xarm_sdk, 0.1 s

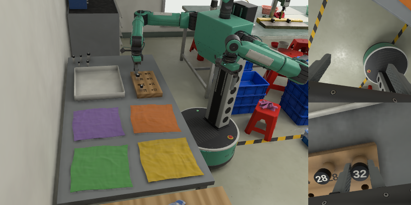R 600 -191 62, 0 -1 -100, -35 -94 1, 31. L 439 427 257, 0 -1 -100, -1 -100 1, 110. Base. Camera 1424 1222 938, -47 -67 -57, -84 54 6
right.set_servo_cartesian([599.8, -190.7, 61.8, 179.5, -0.3, -20.3])
right.set_gripper_position(243)
left.set_servo_cartesian([439.4, 427.2, 257.0, 179.6, -0.1, -0.5])
left.set_gripper_position(850)
base.move(0.0, 0.0, 0.0)

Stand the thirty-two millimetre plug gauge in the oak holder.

right.set_servo_cartesian([599.4, -190.5, 62.0, 179.5, -0.2, -20.3])
right.set_gripper_position(390)
left.set_servo_cartesian([439.3, 427.3, 257.0, 179.6, -0.1, -0.5])
base.move(0.0, -0.1, 0.0)
